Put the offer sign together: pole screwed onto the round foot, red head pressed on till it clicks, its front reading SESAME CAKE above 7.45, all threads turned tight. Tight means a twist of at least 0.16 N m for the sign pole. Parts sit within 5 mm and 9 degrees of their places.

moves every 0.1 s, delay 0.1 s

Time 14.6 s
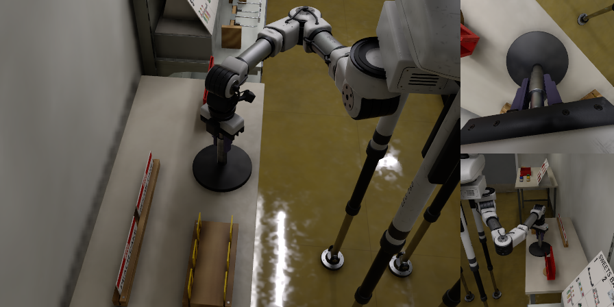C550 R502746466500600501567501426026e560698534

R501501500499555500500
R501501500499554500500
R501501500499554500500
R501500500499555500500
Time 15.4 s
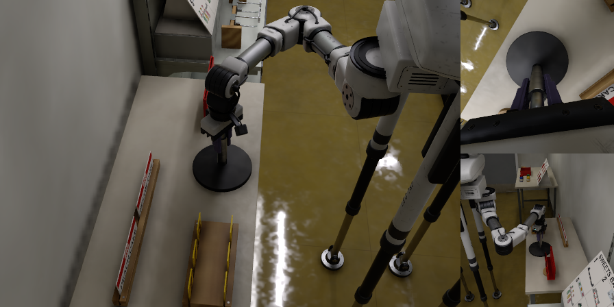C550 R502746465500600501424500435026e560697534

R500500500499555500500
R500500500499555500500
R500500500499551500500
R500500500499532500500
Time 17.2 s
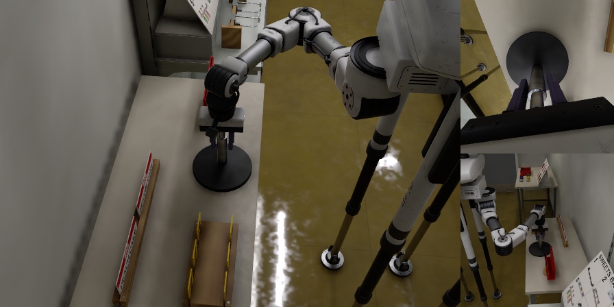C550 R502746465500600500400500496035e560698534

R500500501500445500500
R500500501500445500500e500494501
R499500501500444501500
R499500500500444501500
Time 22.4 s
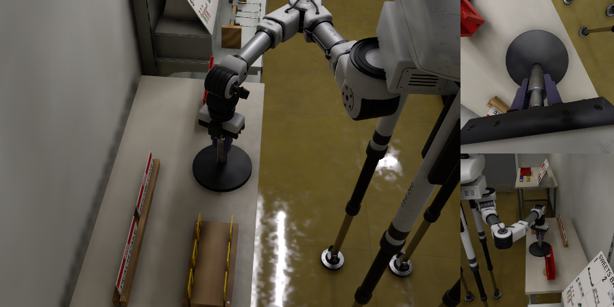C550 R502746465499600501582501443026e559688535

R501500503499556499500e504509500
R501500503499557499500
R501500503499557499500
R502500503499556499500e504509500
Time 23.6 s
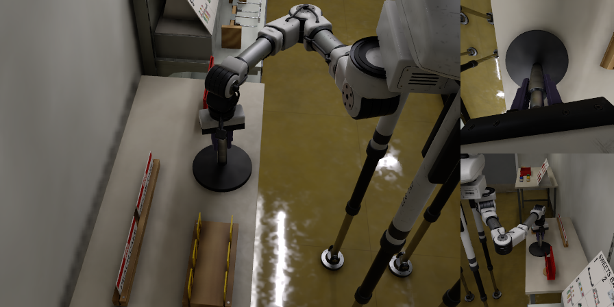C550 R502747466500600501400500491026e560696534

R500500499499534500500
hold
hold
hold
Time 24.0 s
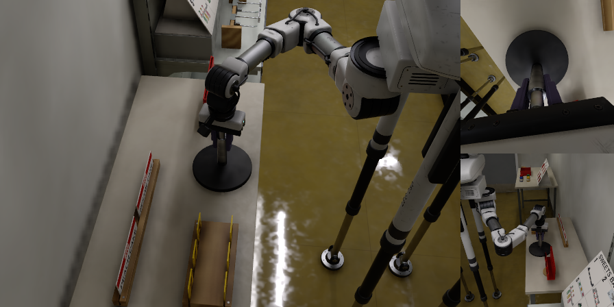C550 R502747466500600501405499531026e560699534

R500500499499500500510
R500500499499500500509
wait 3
R500500500499500500500
R500500501499488500500
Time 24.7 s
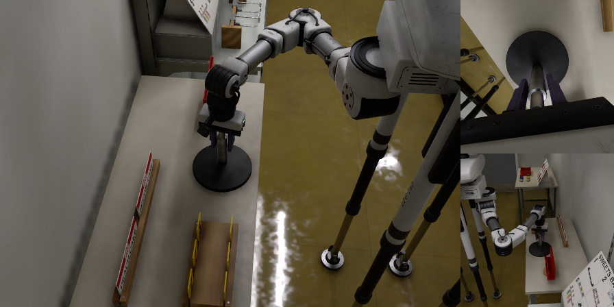C550 R502747466500600500405500531035e560699534

R500500501500466500500
R500500501500450501500
R500500501500445501500e501495501
R500500501500445501500
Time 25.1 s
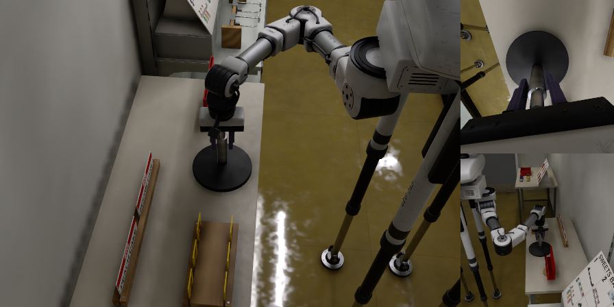C550 R502747466500600500401500490035e561697534

R500500500500444500500
R500500500500444500500
R499500500500444501500
R499500500500444501500
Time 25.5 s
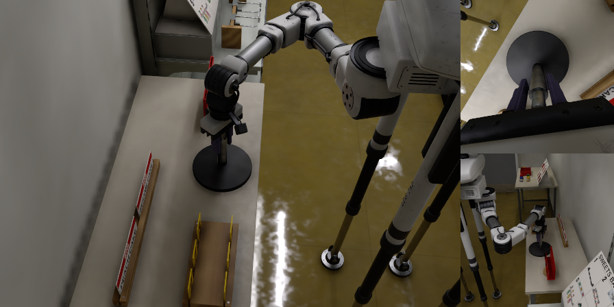C550 R502747466500600500439500421035e560694535

R500500500500444501500e500497500
R500500500500445501500
R499500500500445501500
R499500500500444501500
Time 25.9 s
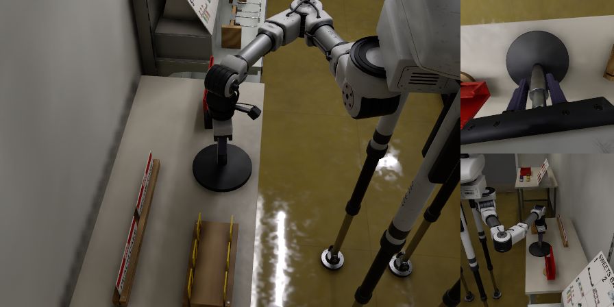C550 R502747466500600500516500401035e560692535

R500500500500444500500
R500500500500444500500e499497500
R500500499500444501500
R500500499500445501500
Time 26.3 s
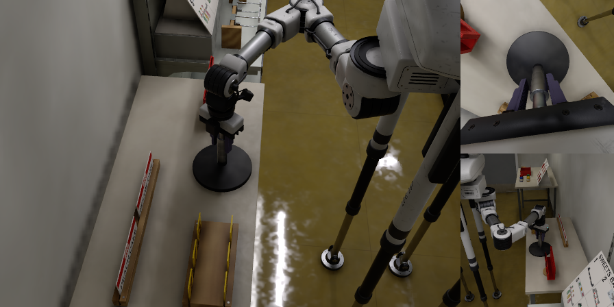C550 R502747466500600500583500444035e560688535

R500500500500445501500
R500500500500444500500
R500500500500444500500e499496500
R501500499500444500500
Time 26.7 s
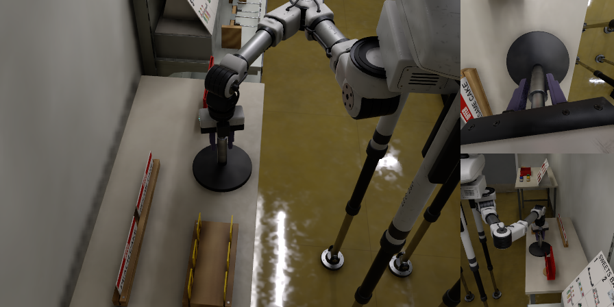C550 R502747466499600500598501522035e560686535

R501500499500444501500
R500500500500444501500
R500500500500445500500e500498501
R501500500500445500500
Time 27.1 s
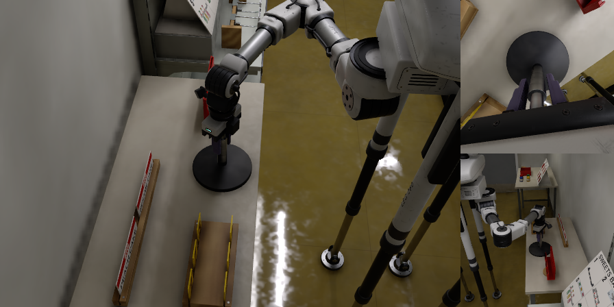C550 R502747466499600500550500586035e560684535

R501500500500444500500
R500499500500444501500
R500500500500444501500
R501500501500457500500
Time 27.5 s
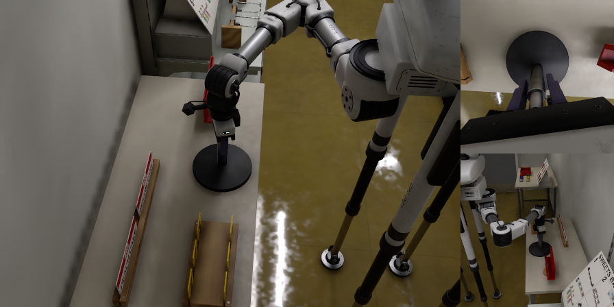C550 R502746466500600500472500596035e559683535

R501500501500478500500
hold
hold
hold
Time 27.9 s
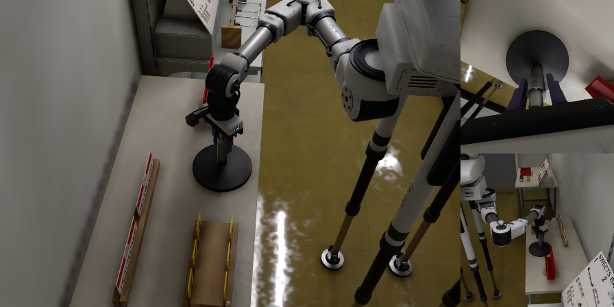C550 R502746466500600500437500577035e560682535

R500501500500500500482
hold
hold
hold
hold
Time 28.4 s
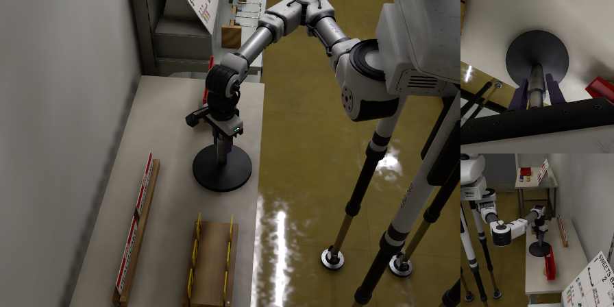C550 R502747466500600500437500577027e560682535

hold
R499500500500513500500
R499500500500534499500
R499500500500550499500
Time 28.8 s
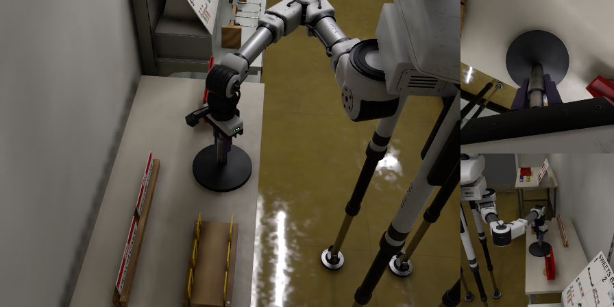C550 R502747466499600500442500581026e560682535

R499500500500555499500e498503499
R498500500499556499500
R498500500499557499500
R498500501499557499500
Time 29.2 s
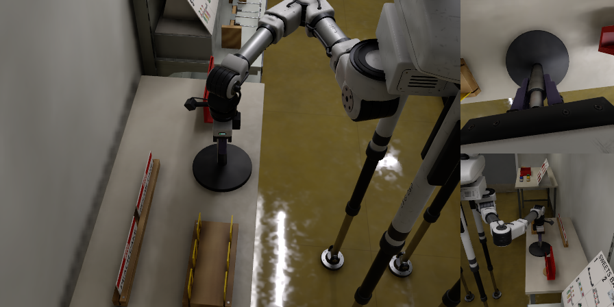C550 R502747465499600500513500599026e560683535

R498500501499557499500e500505500
R498500501499556499500
R498500502499556499500
R498500502499557499500
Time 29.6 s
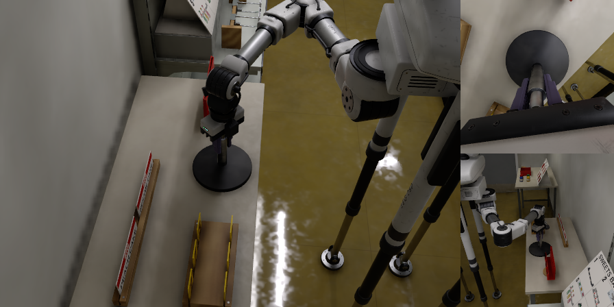C550 R502747465499600501581500558026e559683535

R498500503499557500500e503505501
R498500503499557500500
R498500503499557500500
R499500503499557500500e504507501
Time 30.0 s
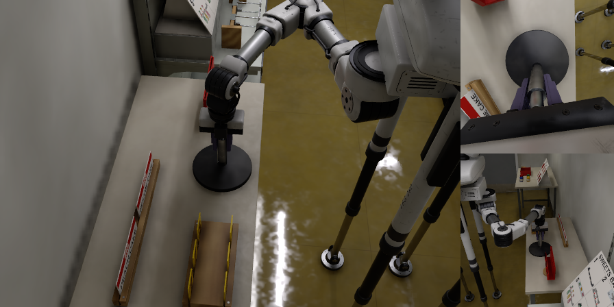C550 R502747465499600501598501481026e559684535

R499500504499557500500
R500500504499556500500
R500500504499556500500
R501500503499557500500
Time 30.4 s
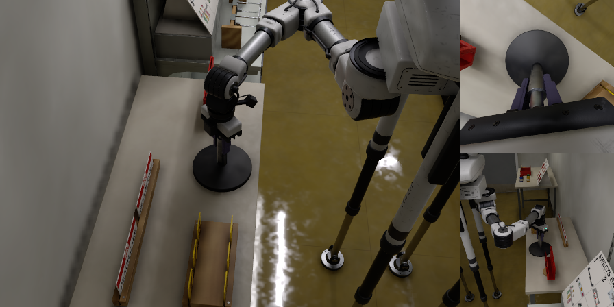C550 R501747465500600501553501415026e559686535

R501500503499557500500
R501500503499557500500
R502500503499556500500
R502500502499556500500e505509501
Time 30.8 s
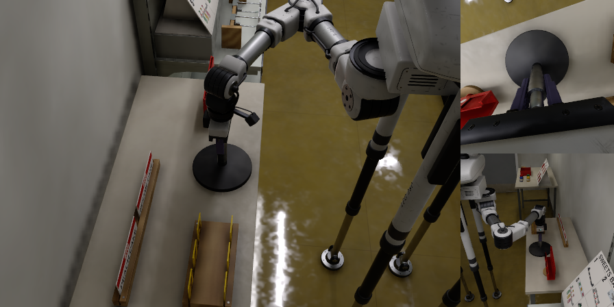C550 R501747466500600501474501403026e559687535

R502500502499557500500
R502500501499557499500
R502500501499556499500
R502500501499556499500
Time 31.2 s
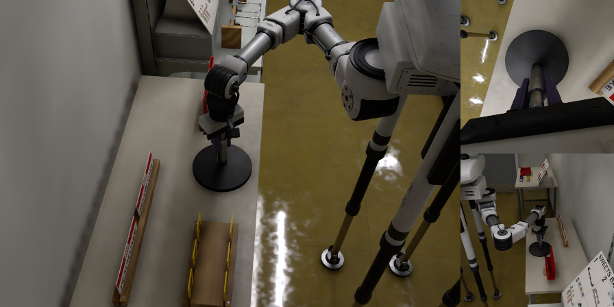C550 R502747466500600501412500453026e560689535

R501500500499556499500
R501500500499544500500e502507500
R501500500499523500500
hold
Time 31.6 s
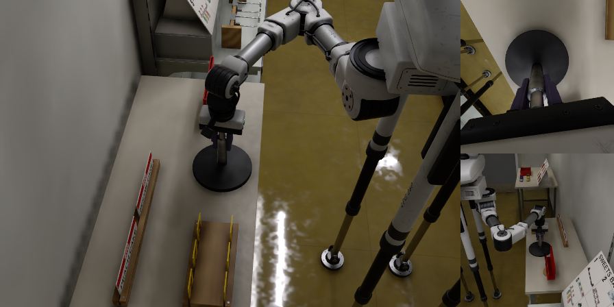C550 R502747466500600501403499526026e560691535

hold
hold
R500500500499500500510
R500500500499500500509
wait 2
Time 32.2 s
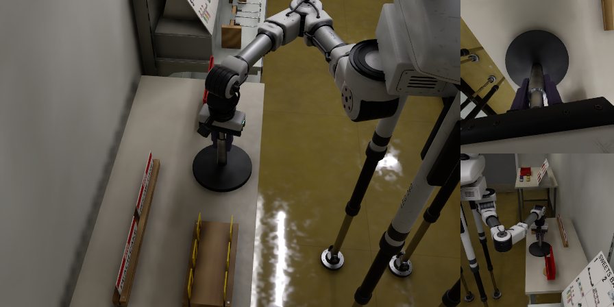C550 R502747466500600501405499532026e560691535

hold
hold
R500500500500488500500
R500500500500466500500
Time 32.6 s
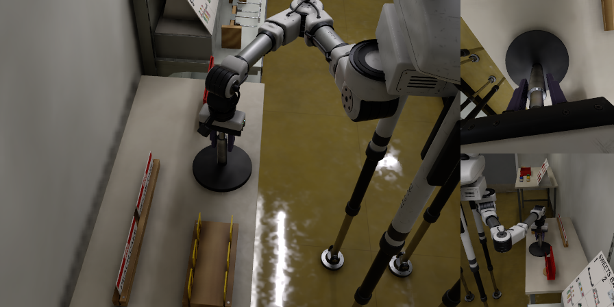C550 R502747466500600500405500531035e560692535

R500500500500450500500
R500500500500445500500
R500500500500444501500e501499500
R500500500500444501500
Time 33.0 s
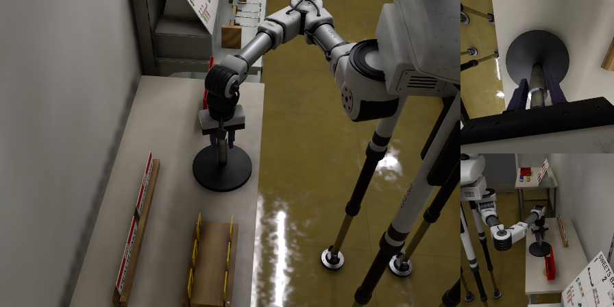C550 R502747466500600500405500470035e560689535

R500501500500444501500
R499501500500444500500
R499500500500444500500e499498500
R499499500500444501500
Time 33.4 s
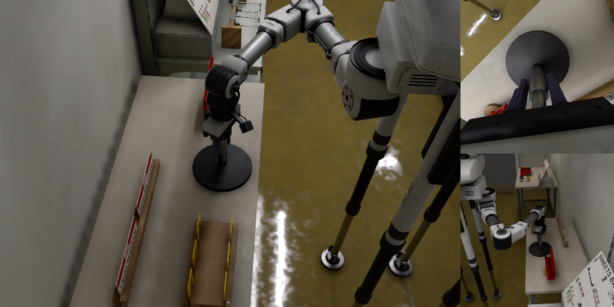C550 R502747466500600500457500410035e560688535

R500500500500444501500
R500500500500444501500
R500500500500444500500e499496500
R500500500500444500500
